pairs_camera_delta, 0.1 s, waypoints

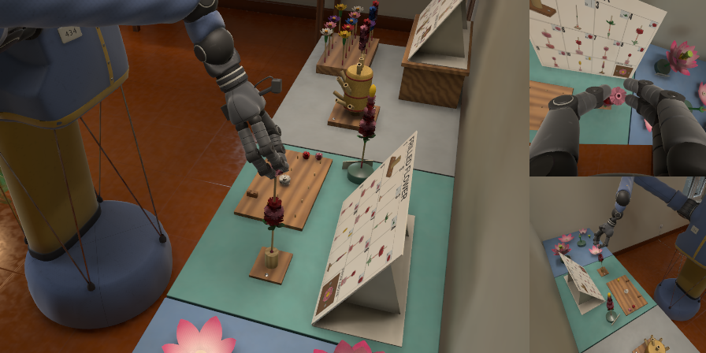R 26 -29 1120, 47 84 26, -23 41 -88, 21, tips 0 -22 177, 15 19 177, -15 24 178. Camera 981, 1 -79 -62

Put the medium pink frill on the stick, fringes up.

position x=+0 y=+3 z=+3 rotation rx=+0.0 ry=+0.0 rz=-0.1 grip=-14 thumb thumb_x=+0 thumb_y=+4 thumb_z=-2 index index_x=+0 index_y=-1 index_z=-1 middle middle_x=+0 middle_y=-6 middle_z=-2
